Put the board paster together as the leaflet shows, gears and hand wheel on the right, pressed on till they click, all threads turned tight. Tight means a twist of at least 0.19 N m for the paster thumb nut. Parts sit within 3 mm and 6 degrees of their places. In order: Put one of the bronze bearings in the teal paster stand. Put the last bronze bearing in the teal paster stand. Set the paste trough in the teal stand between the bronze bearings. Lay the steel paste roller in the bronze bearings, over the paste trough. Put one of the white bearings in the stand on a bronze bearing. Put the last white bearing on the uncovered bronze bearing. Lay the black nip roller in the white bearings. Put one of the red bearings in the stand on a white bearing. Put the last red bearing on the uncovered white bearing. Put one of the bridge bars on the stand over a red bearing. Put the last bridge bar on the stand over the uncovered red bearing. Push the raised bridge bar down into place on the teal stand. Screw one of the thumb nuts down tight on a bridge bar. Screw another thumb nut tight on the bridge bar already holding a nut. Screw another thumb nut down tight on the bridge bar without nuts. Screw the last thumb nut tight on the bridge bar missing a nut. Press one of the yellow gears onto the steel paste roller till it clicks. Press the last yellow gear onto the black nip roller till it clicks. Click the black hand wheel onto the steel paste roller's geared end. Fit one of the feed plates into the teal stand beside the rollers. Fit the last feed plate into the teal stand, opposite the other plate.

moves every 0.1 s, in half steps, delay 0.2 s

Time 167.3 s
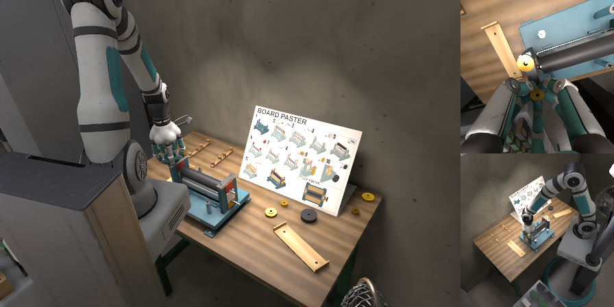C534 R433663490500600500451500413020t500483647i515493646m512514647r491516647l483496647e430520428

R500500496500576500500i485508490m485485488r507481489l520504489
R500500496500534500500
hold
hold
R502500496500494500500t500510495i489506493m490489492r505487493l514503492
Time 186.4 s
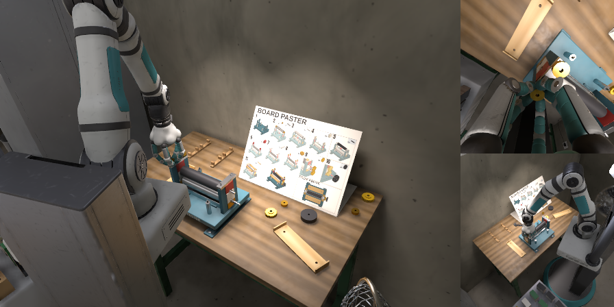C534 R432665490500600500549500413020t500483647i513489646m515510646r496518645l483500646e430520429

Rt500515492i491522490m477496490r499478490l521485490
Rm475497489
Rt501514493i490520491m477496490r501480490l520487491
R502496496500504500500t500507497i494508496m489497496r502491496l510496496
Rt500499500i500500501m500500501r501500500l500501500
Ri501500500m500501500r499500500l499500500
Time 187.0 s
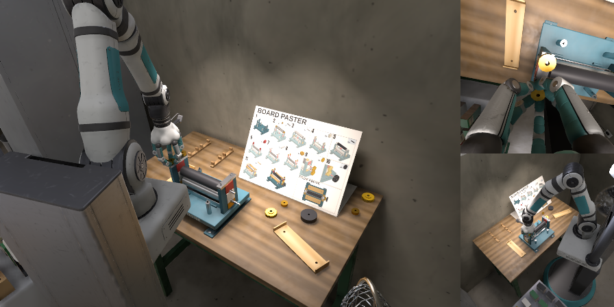C534 R432665490500600500518500402020t500483647i512487645m517508646r494517646l484503645e430520429

Rr499500500l499498500
R502484496t500500499i501501499m500502499r499500499
R502460496t500500499i501501499m501502500r499501499l499498499
R521450492500486498500t500495499i505500500m502505501r496504500l496496500
R554456486500464500500t500492500i510502501m501510501r492506501l493493501
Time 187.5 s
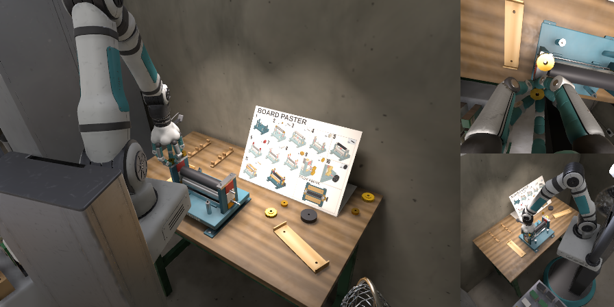C534 R432664490500600500517500401024t500480648i514486646m518509646r493518646l481504646e430520428

R581474481500448500500t500493500i510503501m499510501r492504501l494492502
R595494477500438500500t500497500i507504501m498508500r495501501l496493501
R601504477500432500500m498504500
R603506478500430498500r499499500l499497500
R603506476500430498500i501501500m499501500
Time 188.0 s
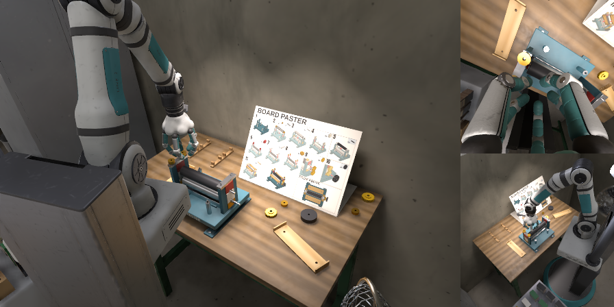C534 R451655486499600500556501417038t500473647i524490647m517520647r485523647l475494646e436517419

R603510476500430498500
R605516476500428498500
R605524476500428498500
R605534476500428498500
R605544476500428498500
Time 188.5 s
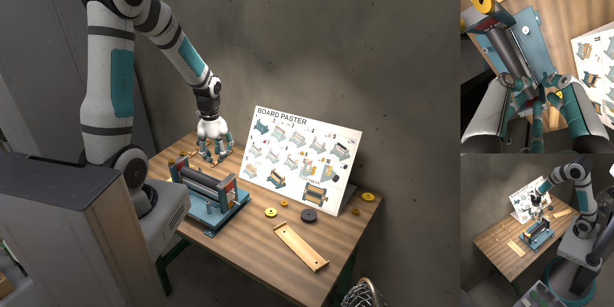C534 R477658480499600501593501464038t500473647i525492647m516521647r484522646l474492646e445519422

R605550478500428498500
R603554478498430498500
R601556477500430498500
R601556477500430498500
R601556477500430498500
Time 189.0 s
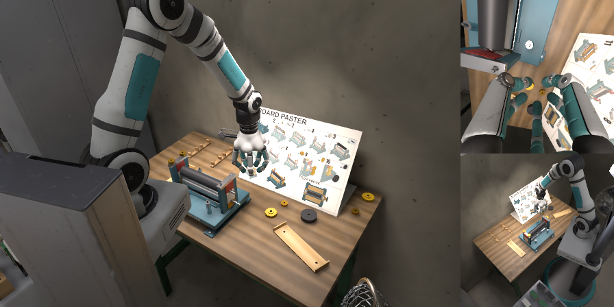C534 R509672474499600500593501537038t500473647i525492647m516521647r484522646l474492646e467531430

R583564481500442498500
R554572486500462498500
R527562493500480498500
R508542499500492498500
R498522500
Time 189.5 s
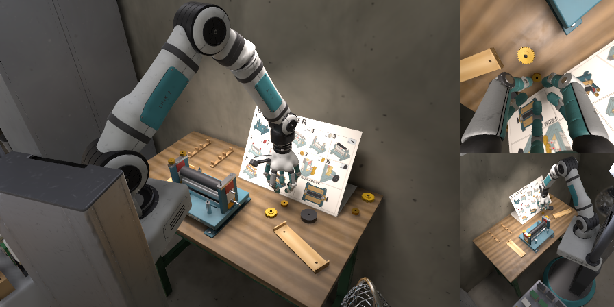C534 R530688469499600500564501577038t500473647i525492647m516521647r484522646l474492646e482544433

R496510500
R498502500
hold
hold
hold
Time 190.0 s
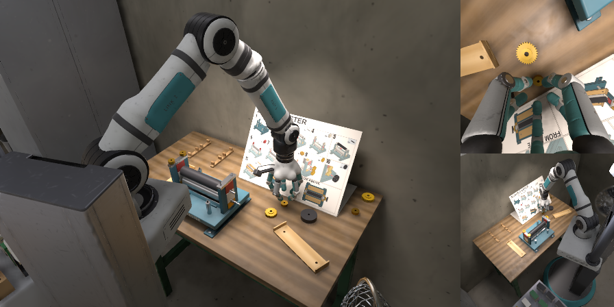C534 R532695469500600500562500579038t500473647i525492647m516521647r484522646l474492646e486548435

hold
R496498500
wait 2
R498516500
R498534502
R498544502
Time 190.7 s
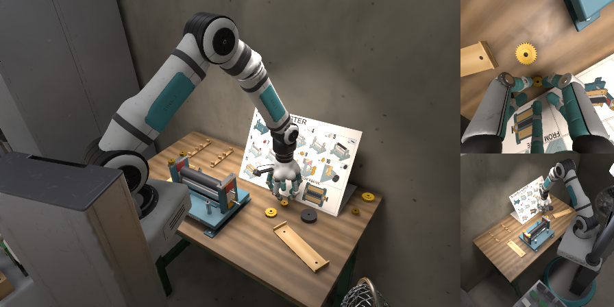C534 R531697470500600500562500579038t500473647i525492647m516521647r484522646l474492646e486549436

R498544500
R498534498
R498520500
R498508500
R498500498
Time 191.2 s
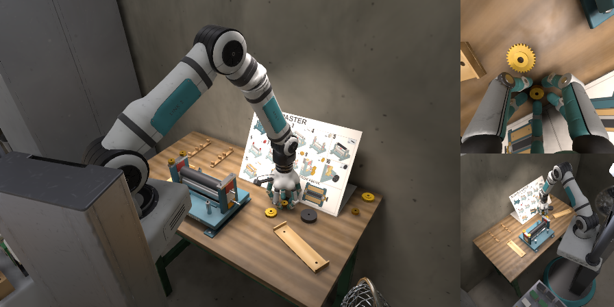C534 R531707470500600500562500579038t500473647i525492647m516521647r484522646l474492646e490556439

hold
hold
Rt500503500i498501500m499499500r501499500l501500500
Rt500506500i495502500m497496500r503496500l505501500
Rt500506500
Rt500506500i495502500m497496500r503496500l505501500
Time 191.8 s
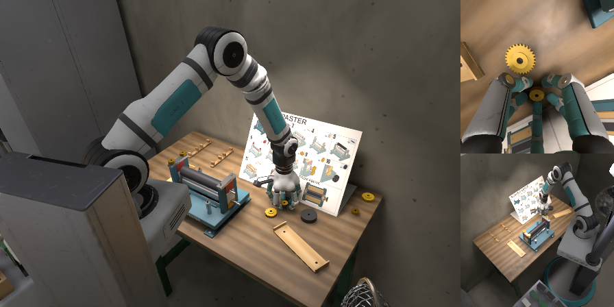C534 R531707470500600500562500579036t500475647i525492647m515521647r485521646l475492647e490557439

Rt500506500i495502500m497496500r503496500l505502500
Rt500506500i495502500m497496500r503496500l505502500
Rt500501500i494502500m497495500r502498500l505502500
Rt500500499i494502500m499499500r500500499l501500500
Rt500504498i498500498m498497498r502497498l503501498
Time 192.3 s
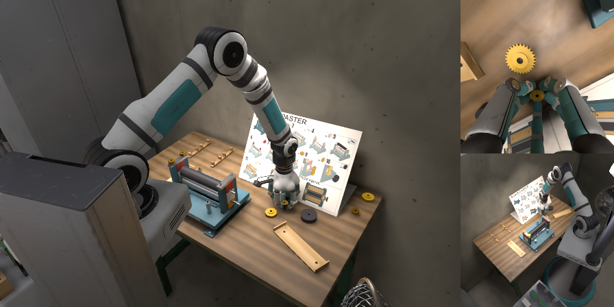C534 R531707470500600500562500579024t500482648i517495647m512516648r488517647l481494647e490557439

R498496498t500510496i492502495m494492495r506491495l510503495
R500476498t500513494i487504492m491487492r509487493l515505492
R498448500500498500500
R490418497500486500500i488504493m491488492r508487493
R479402492500468500500
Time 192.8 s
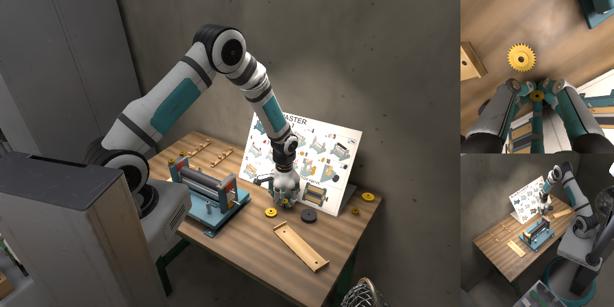C534 R531702470500600500561500579021t500483647i515495646m511515647r489517647l482495647e488553437

R463416488500446500500t500512494m490487492r508486492l515504492
R449440484500426500500t500513493i486505491m489486490r510485490l517505490
R446454484500418500500t500514492i485506490m488485489r511483489l518506489
R448456484500416500500t500515492i484506490m488484489l519506489
R446458484500416500500
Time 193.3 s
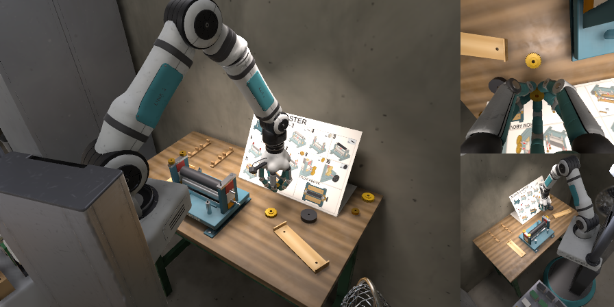C534 R522683467500600500518500598021t500484647i514495646m511515647r489516647l482494647e477538431

R446458484500416500500
R446458482498416502500
R446458482498418502500
R448460484500418500500
R448458484500416500500
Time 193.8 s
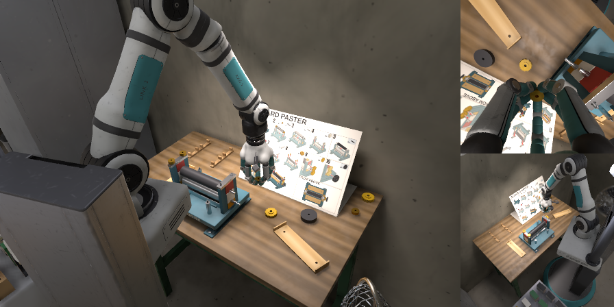C534 R505670462500600500435500576020t500484647i514495646m511515647r489516647l482495647e462525423

R446458482500416500500
R446458482500416502500
R446458482500416502500
R448458482500418500500
R448460482500418500500i485506491r510482489l520506488
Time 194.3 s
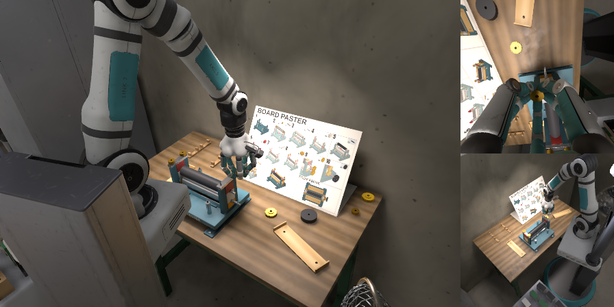C534 R492660458500600500401500514020t500484647i514495646m511515647r489516647l482495647e450518415

R450466482500418502500
R457494485500432502500
R469526490500450500500
R484536496500472500500
R496532498
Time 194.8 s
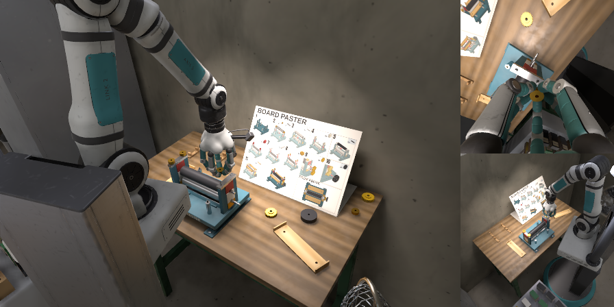C534 R479654454500600500416501445020t500484647i514496646m511515647r489516647l482494647e437513403

R500520498
R500510498
Ri486506491m487485489
hold
hold
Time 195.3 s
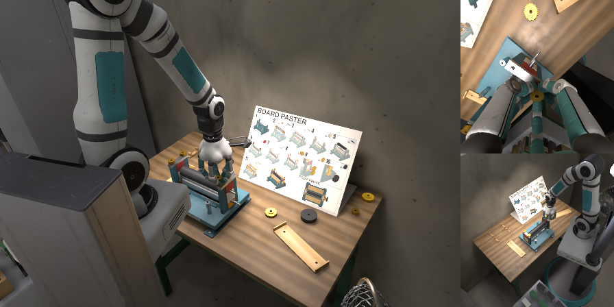C534 R477661454500600500421500439020t500484647i514496646m511515647r489516647l483494647e441514408

hold
hold
R504498498
Rt499514493m488484489l519508488
hold
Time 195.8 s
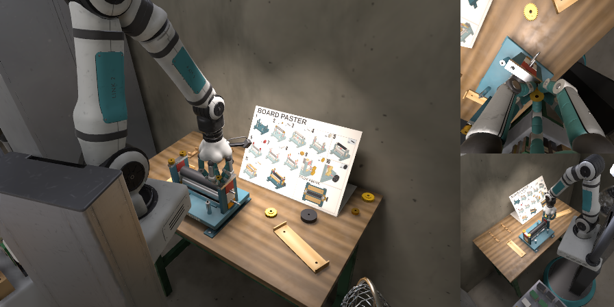C534 R478661454500600500421500439021t500484647i514496646m510515647r488516647l483494647e441515408

R500500498
hold
hold
R504504500
R506510501500502500500
R504514500t499514492i486505492m489484489r511482488
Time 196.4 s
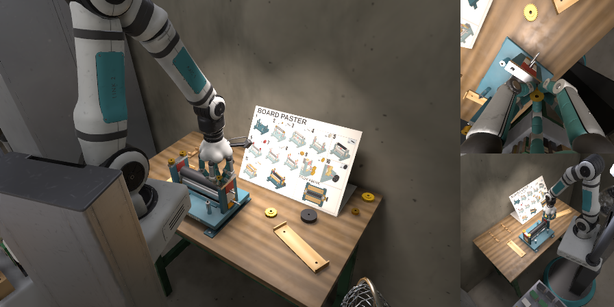C534 R478661454500600500421500439021t500484647i514496646m510515647r488516647l482494647e442515409

R502514498500508500500
R500508498500544500500
R500500496502582500500
R500500496502600500500
R498500496500604500500
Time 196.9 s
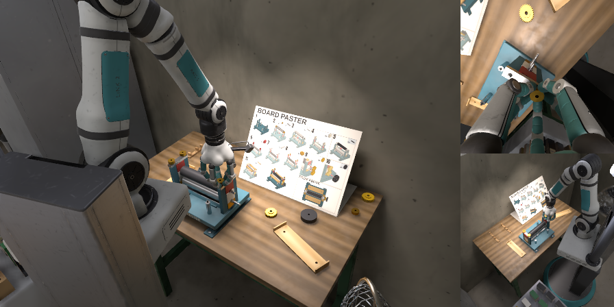C534 R478664454500600500408500460020t500484647i514495646m511515647r489517647l482495646e443515411

R498500496500576500500
R500500498500534500500
Rt499514493i487507492m487485489l520506488
Rt499514493l520505488
Rt499513493m488486489r509482489
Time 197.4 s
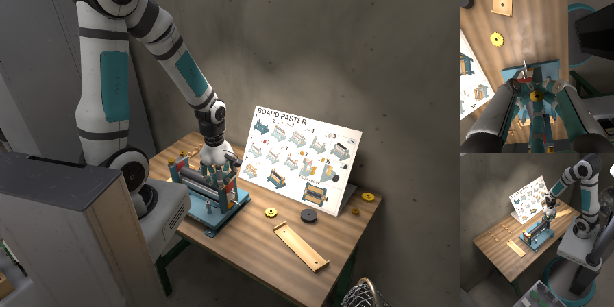C534 R478664454501600501403500523020t500484647i514495646m511515647r489517647l482496646e443515411

R500500498500496500500t499506497i494503497m494493496r504491496l509503496
R500500498500490500500t500500499i500499500m500499500r501500500l500501500
R496500502500466500500t500499500m501500500r500501500l499500500
R489500509500432500500i501500500m501500500
R482500514498412500500t500500499i500500499m500501499r499501499l499501499
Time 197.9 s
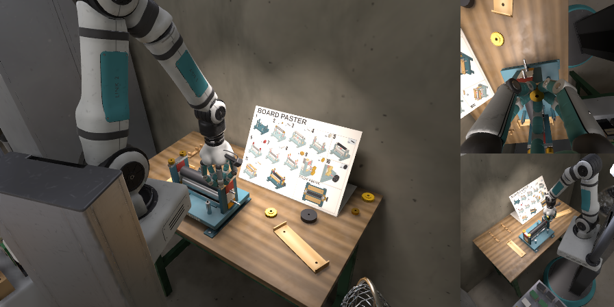C534 R478664454501600501402500519022t500483647i515495647m511516647r489517647l482495647e443515411

R480500518498406502500i499501499m501502500r499502500
R476500515500430502500t500499498i499500497m503504500r497504500l495499500
R471502509502468500500t500495497i499500496m504507500r495506500l492497500
R467502506t500489498i497500494m506508500r493508500l490496500
R469502510t500489499i496501494m506509500r492509500l489495500
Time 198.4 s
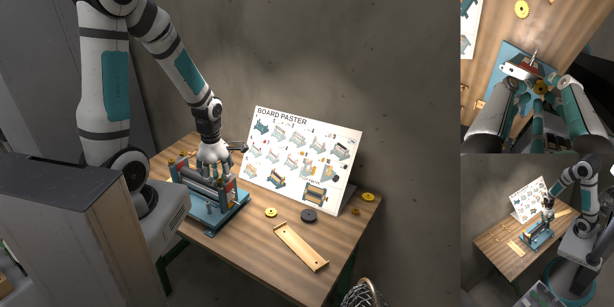C534 R474663456500600499414500450030t500478647i533490650m514518647r487520647l479494646e441515412

R474502519t500490500i496499494m507509500r492509500l489495500
R481500524t500494501i495497495m504506500r495506500l493497500
R491498527r498502500l497499500
R501498526r500499500
R512498521i497495501r501499500
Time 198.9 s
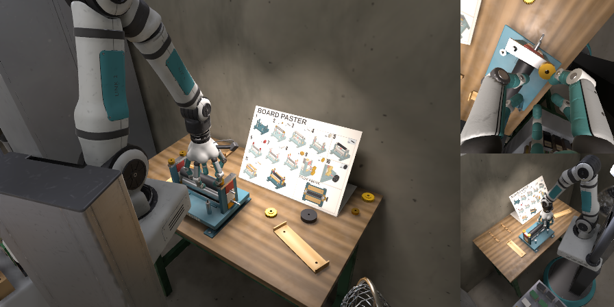C534 R467664459500600500414500449057t500464646i537492644m521529647r478531646l465489646e440515413

R520500514i498494502
R526502505i500492503
R529502495i503491504
R526502485i507491505
R521502476i510493505
